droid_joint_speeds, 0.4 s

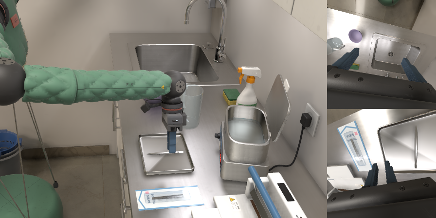R joints 108 76 -119 101 77 -84 26, 703 -655 1005, 0 -28 -96, 0 96 -28, 19. L joints 114 32 -87 109 114 -97 80, 642 12 1348, 0 0 -100, 0 100 0, 110. Torso joints 732. Camera 465 -1725 1797, 16 84 -51, 99 -15 5

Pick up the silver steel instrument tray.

[-0.19, 0.06, 0.08, -0.23, 0.48, 0.33, -0.35, 0.74, 0.00, 0.00, 0.00, 0.00, 0.00, 0.00, 0.00, 0.00, 0.000]
